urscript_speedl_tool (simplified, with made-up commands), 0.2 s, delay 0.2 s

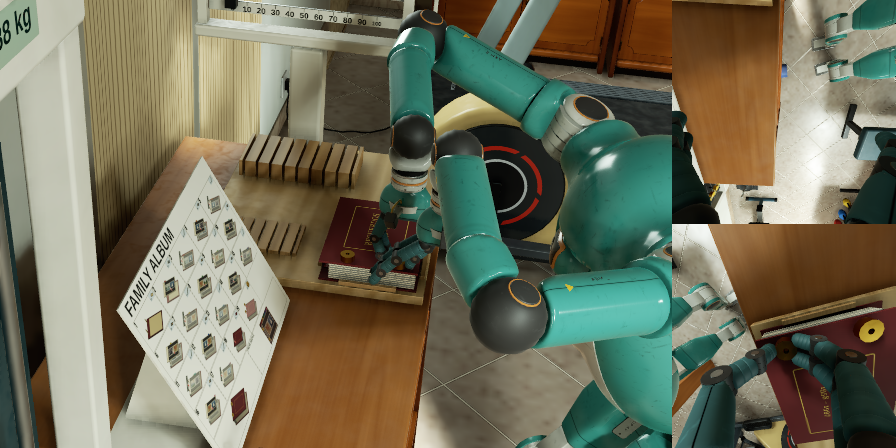R 163 1030 1549, 0 100 0, -93 0 36, 15, tips 0 -16 145, 12 16 146, -12 16 146. L 205 955 1355, -1 100 1, 99 1 -17, 126, tips 0 100 127, 12 -101 130, -12 -100 130. Base. Camera 1104, 3 53 85, 100 -5 0

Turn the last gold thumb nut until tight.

right: speedl(in_tool([0.002, 0.001, 0.000, 0.00, 0.00, 1.97]), a=5)
right: rq_move(254)
right: set_thumb([0.000, 0.000, 0.000])
right: set_index([0.000, -0.005, 0.000])
right: set_middle([0.000, 0.000, 0.000])
left: speedl(in_tool([0.000, 0.000, 0.000, 0.00, 0.00, 0.00]), a=5)
left: rq_move(0)
left: set_thumb([0.000, 0.000, 0.000])
left: set_index([0.000, 0.000, 0.000])
left: set_middle([0.000, 0.000, 0.000])
set_base([0.000, 0.000, 0.00])
